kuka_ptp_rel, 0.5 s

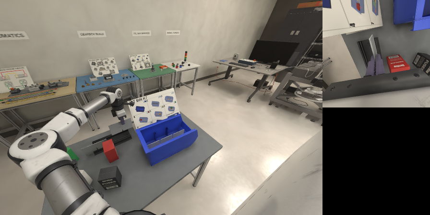R joints -34 99 95 80 80 87 40, 834 -59 179, 0 0 -100, -100 -8 0, 2. Torso joints 679. Base. Head -28 36. Camera 247 -41 686, 71 -38 -59, -47 -88 0

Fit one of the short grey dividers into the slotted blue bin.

PTP_REL {A1 3.93, A2 5.87, A3 -3.94, A4 5.35, A5 -5.23, A6 3.60, A7 -28.01}
GRIP(0.4)
